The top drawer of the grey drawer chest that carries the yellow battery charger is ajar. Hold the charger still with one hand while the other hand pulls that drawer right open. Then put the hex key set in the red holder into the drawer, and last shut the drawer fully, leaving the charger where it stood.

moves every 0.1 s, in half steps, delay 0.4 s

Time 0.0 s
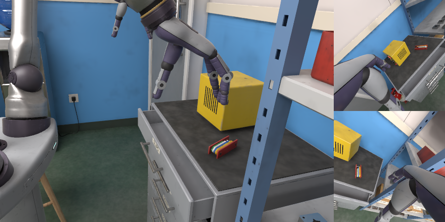C524 R513547372500600501600500507106t516488636i528615637m505616638r482616634 L469534486500600500400500493105t517512636i528385637m505384638r482384634

hold
Lt508496501i500496499m500499500
Lt540471501i501489495m500488499r500496499
Lt563438485i503473485m500473494r498484494
Lt555411463i504465476m500458482r497470485
Lt512405448i504469474m500461477r497470483
Lt484433460m500477484r498478484
Li501493492m500488489r499488490
Lt485487493m500495494r499491491
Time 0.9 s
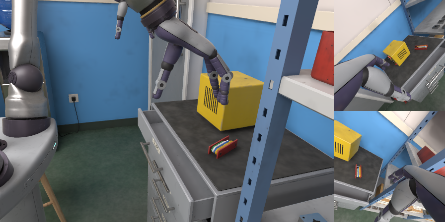C524 R513547372500600501600500507106t516488636i528615637m505616638r482616634 L469534486500600500400500493089t570471631i531366628m505365635r481374630

Lt492495498i500499499
R498502505497494502500t500506501i499494501m500494500r501494500 L504502500502500499500r499496495
R499504514492486502500t500511501i499489501m500488500r501488500 L512506498503502496500
R497508527485474506500t500511501i499487500m500488500r501488500 L526514497503504494500
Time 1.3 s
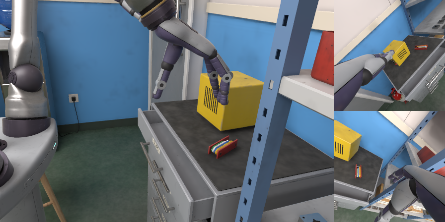C524 R513547372500600501600500507106t516488636i528615637m506616638r482616634 L469534486500600500400500493036t568390584i533342606m506332614r478345612

R493512541475460509500t500512500i499490500m500488500r501489500 L537520498506504490500
R491516550470450512500t500511500i499490500m500488500r501489500 L546524497507506487500
R489518554468444513500t500511500i499489500m500488500r501489500 L551526497506508485500
R488520557468440513500t500511500i499490500m500488500r501489500 L554528495506510485500
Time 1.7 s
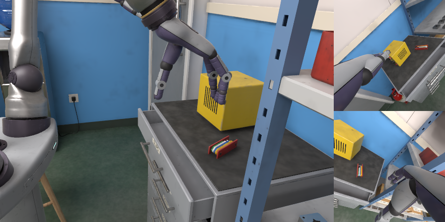C524 R512548374498600496599502514094t517496637i528606639m505607638r483607634 L471535486502600501400502494034t561386582i533341606m505330611r478340606

R486520558468440513500t500510500i499490500m500488500r501488500 L554528495504510486500
R487520555469440515500t500509500i499489500m500488500r501488500 L554526498501510486500
R486520553472438516500t500509500i499488500m500488500r501488500 L554526498499510487500
R486520553474438515500t500509500i499494500m500495500r500494500 L555526497500512488500
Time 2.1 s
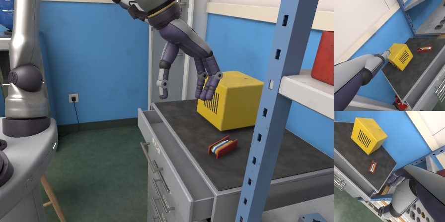C524 R510551383496596473586517548067t517509637i526593638m505593638r484594634 L482540486511599505401511499034t561386582i533341606m506330611r478340606

R486520553476438514500t500509500i499494500m500496500r500495500 L555528497499512489500
R486520553476436515500t501507499i499493499m500496499 L555528499497512490500
R483520553477436517500t500501500i500497500m500498500 L555528499495514491500
R484520550479436516500t500505499i500497499m500498499 L556526499495514491500
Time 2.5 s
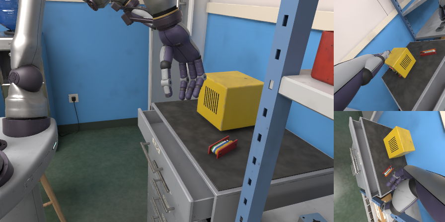C524 R507555395504587452554539575041t517521637i525579638m506578638r486579634 L494546485520598505402520507034t561386582i533341605m505330611r478340606

R484518550482436517500t499500500i500502500m500501500 L556524499495514491500
R484518550483434519500i500501500 L557526500493516492500
R486520549485434518500 L557526503492516493500
R486524544487436518500t500499500 L556524501492516493500
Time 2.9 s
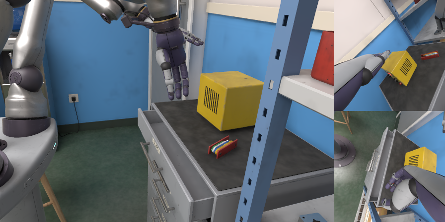C524 R505559406521579443510557582030t517528637i524573638m505574638r486576634 L507552484527596501405526516034t561386582i533341605m505330611r478340606

R487528542488436520500 L557522500492516493500
R487532539490436524500 L557522500492518493500
R490540535491436525500 L558524502493520495500
R492546527493438529500 L557526500494520494500
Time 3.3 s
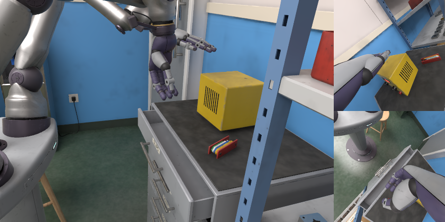C524 R502563416538576448464564568030t516529637i525574638m505575637r486576634 L519558483531595493409532526034t561386582i533341605m506330611r478340606

R496552518496438530500 L556526499494520494500
R500556509500440532500 L553526496494520494500
R502558503504442537500 L550526495494520494500
R505562497510442538500 L551528492496520493500
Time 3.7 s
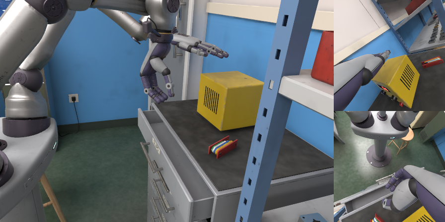C524 R500571425546581463427558536030t516528637i525574638m506575637r486575634 L531564483534593484415537536034t561386582i533341605m505330611r478340606

R506564494516442537500 L547528490498522492500
R506568494516452532500 L542528488499520494500
R505574497515464526500 L540530485500516496500
R502576499510476517500 L537530484500510496500
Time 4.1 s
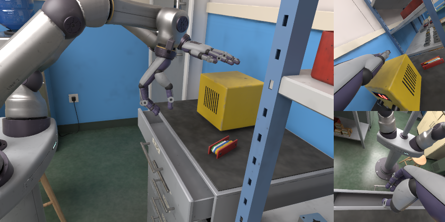C524 R500585428533593487406533494030t516528637i525574638m506575637r486575634 L544570481535590475424543549034t561386582i533341605m505330611r478340606

R502568499 L531526483499504498500
R500560500 L525522484
R501550497 L521520484
R500540500 L515514490
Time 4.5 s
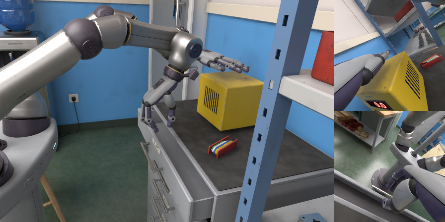C524 R500601428515599505406516469030t516528637i525574638m506575637r486575634 L553576477534589471432545558034t561386582i533341605m505330611r478340606

R501534502 L510510492
R500526500 L506504494
R500518500
R500508500
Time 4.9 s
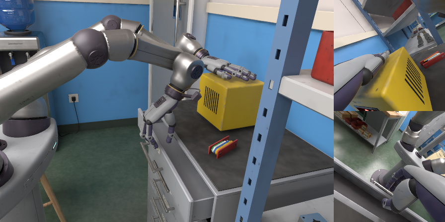C524 R500613428515599505406515468030t516528637i525574638m506575637r486575634 L557581474534589470433545558034t561386582i533341605m506330611r478340606

R500504500
R500500500
hold
hold
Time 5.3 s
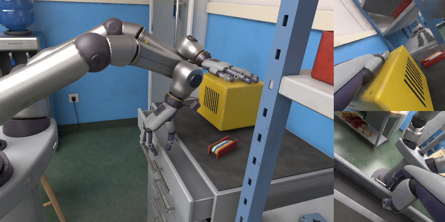C524 R500617428515599505406516468030t516528637i525574638m506575637r486575634 L558581473534589470433546558034t561386582i533341605m506330611r478340606

L500504500
L500512500
L500516500
L500514500
L500514500m500501502
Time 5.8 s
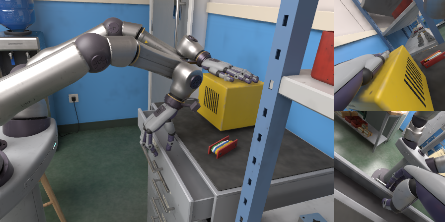C524 R500617428515599505406516468030t516528637i525574638m506575637r486575634 L558581473534589470433546558034t561386582i533341605m505330611r478340606

Li500502502r500499499
L501514502
Li500502501m500500501r500500501
Ri500499500r500499500 Li500501500
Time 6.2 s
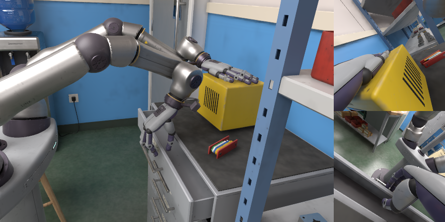C524 R500617428515599505406516468030t516528637i525574638m505575637r486575634 L558582473534589470432546558033t561385582i534341605m506330610r478340605

Rt500504500i500495500m500496500r501494500
R497500499 Li500499499m500502502r500500499
Rt500504500i500495500m500496500r501494500 Li500498499m500503503r500501500
R497500499t500504500i500495500m500496500r501494500 Lm500502502r500501500
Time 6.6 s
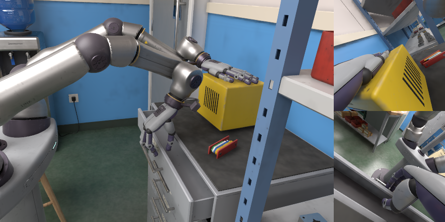C524 R500617428515599505406516468030t516528637i525574638m505575637r486575634 L558582473534589470432546558033t561385581i533341605m505330611r478339605

R495500498i500495500m500496500r501494500 L501512502i500501502m500501500
R492500498t500503500i500495500m500496500r501494500 Lt500501501r500501501
R488500495t500501500i500495500m500496500r501494500 Li500501500r500502503
R480500493t500499500i500495500m500496500r501494500 Li500501500m500499500
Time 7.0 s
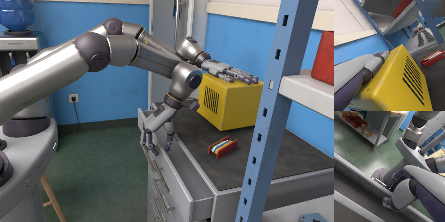C524 R499617428515599505406516468021t516532637i524569638m506571637r487569634 L558582473534589470432546558034t561385581i534340604m506330611r478339605

R464500488t500501500i499495500m500496501r500495500 L500510500i500499499m500499499r500501502
R445502483i499495500m500496500 Lt500501501i500500501m500501501r500501502
R425502475i500496500m500495500 Lm500501501
R409500468i500497500m500494500 Lt502501501r500501501
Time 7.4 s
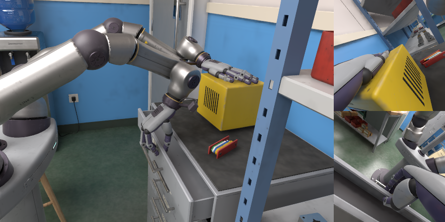C524 R498617427515599505406516468017t516530637i523562638m506566637r487561634 L558582474534589470432545558033t560385581i534341605m506330610r478340606

R398500465m500495500 Lt503501501i500500499r500500501
R396500466t501515497i500497499m500500499r500496500
R396500466t502525494i499491496m500499498 Lt502501501
R397500463t503536488i499485493m500496496 Lr500502502
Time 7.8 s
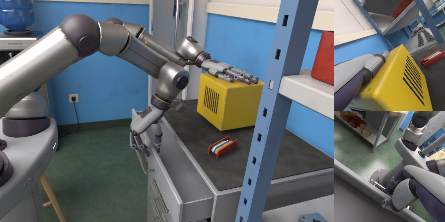C524 R485617423516599505407517469017t516524638i523557638m505560638r488557634 L558582474534589470432545558033t558385582i534341605m505330610r478339606

R398500465t504539485i499482491m500493496r500495497 Lt502501501r500503503
R401502466 Lt500501501r500502502
R412500469i498481490r500494497 Lt500501501r500501500
R426500474m500496498 Lt498500501r500499500
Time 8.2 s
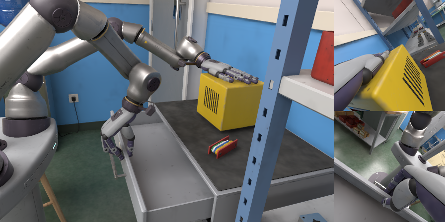C524 R463617416516599505407517468009t517530638i523555638m505557636r488555635 L558582474534589470432546558034t562386582i534340604m506330610r478339606

R446500482 Lt499500501
R463500486r501493497 Lr500500501
R479502491 L502512499t502502501r500499499
Lt501501501r500501500
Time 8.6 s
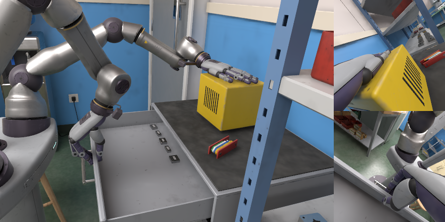C524 R444617409516599505407516468007t517531637i523555637m506555635r488555634 L558582474535589470433546558035t563387582i534340604m505330610r478340606

hold
Lt501501501r500501501
Lt502501501
R499502498 Lm500501501r500501502
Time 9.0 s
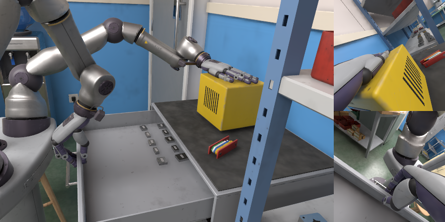C524 R437617406515599505407516468007t517531637i523555637m506556636r488555634 L558582474534589470432546558034t560385582i534340604m505330610r478339605

R495502498 Lr500501501
R492500498
R492500498 Lt502502501
R492502498 Lm500501501
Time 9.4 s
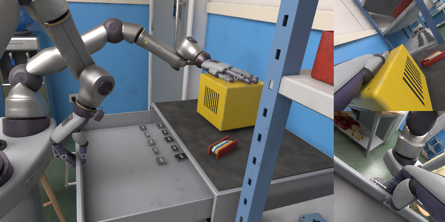C524 R437617406515599505406516468007t517531637i523555637m505556636r488554634 L558582474534589470432546558034t561386582i534340604m505330610r478339605

R491502496 Lt501501501
R491500496 Lt501501501m500501502r500501501
R492502498 Lt500501501
R492502498 Lt501501501m500501501r500501502
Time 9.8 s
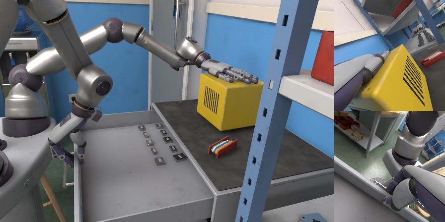C524 R435617406515599505406516468007t517531637i523555637m505556636r488554634 L558582474534589470432546557034t561386582i534340604m505330611r478340606

R491500496 Lt501501501m500500501r500501502
R500500500 Lt500500501r500501501
Lt501500500r500500499
Lt501501500m500502502
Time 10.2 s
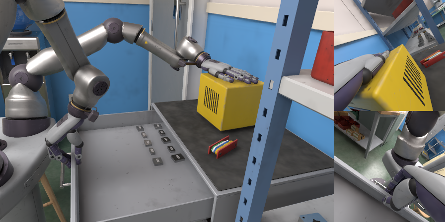C524 R433617405515599505407516468007t517531637i523554637m506555635r488554634 L558582474534589469432546558034t560386582i534340604m505330611r478340606

Lt501501501m500503503r500501501
Lm500502502r500500501
Lm500501500
Rm500497499 L500498496m499500500
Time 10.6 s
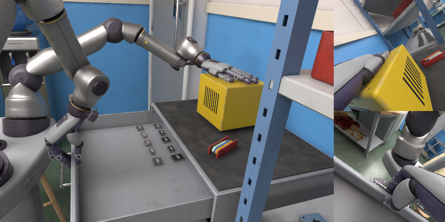C524 R433617405515599505406516468007t517531637i523554637m506555635r488554634 L558582474535589470432546558034t562386582i534340604m505330611r478340606

L497490486
L494480469505498497500r500499499
L488468449510496494500t499499499
L482464430517494493500
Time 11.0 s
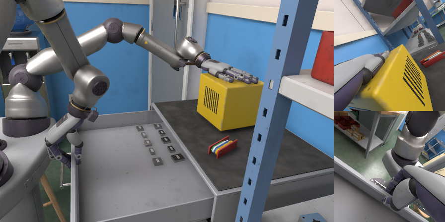C524 R433617405515599505407516468007t517531637i523554637m506555635r488554634 L558582474534589469432546558034t562386582i534340604m505330611r478339606

L476470415521494493500
L473482405524496494500
L473492403525496495500
L473498403528496496500
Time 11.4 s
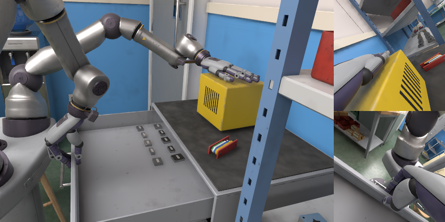C524 R433617405515599505407516468007t517531637i523554637m506555636r488554634 L556577466537589475432545559034t562386582i534340604m505330611r478339605

L473506401530498497500
L475514402533498498500
L475522406534498499500
L477528412531498503500
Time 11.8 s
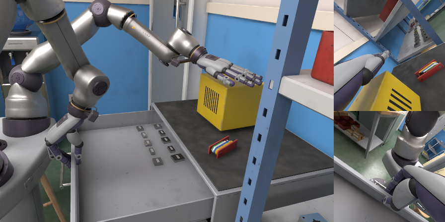C524 R433617405515599505407516468007t517531637i523554637m505555636r488554634 L550574444541591495432535564034t561386582i534340604m505330611r478339605

L481530428527498503500
L486526446522500502500
L490520462514500501500
L495514478
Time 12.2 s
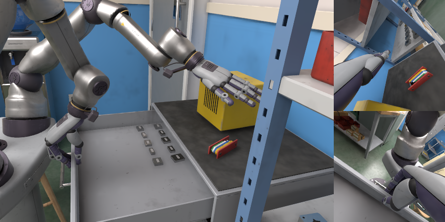C524 R433617405515599505407516468007t517531637i523554637m505555636r488554634 L545578427542590515431521569034t561386582i534340604m506330611r478339605

L500506491
L501500497
hold
hold
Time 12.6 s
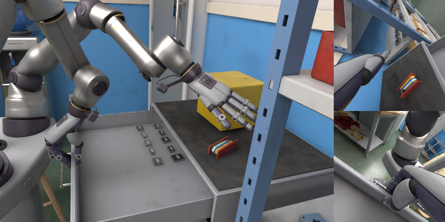C524 R433617405515599505407516468007t517531637i523554637m506555636r488554634 L542583416540588527430510571034t561386582i534340604m505330611r478339605

Lt501501501i500501501
Lt515513508i499509510m500505505r500501501
Lt525542526i497522521m500516514r501507508
Lt510574544i496531525m500535521r502522519
Lt468595547i497530520m500539519r503531523
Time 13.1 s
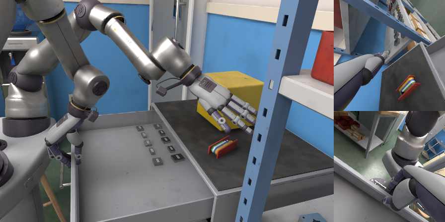C524 R433617405515599505407516468007t517531637i523554637m506555636r488554634 L542583416540588527430510571034t562386582i534341605m505330611r478339605

Rt503537485r501493496 Lt440585530i498519511m500534512r504535519
Lt448554510i499513506m500521505r502522510
Lt468526498i499508503m500511502r501514504
Lt488512497
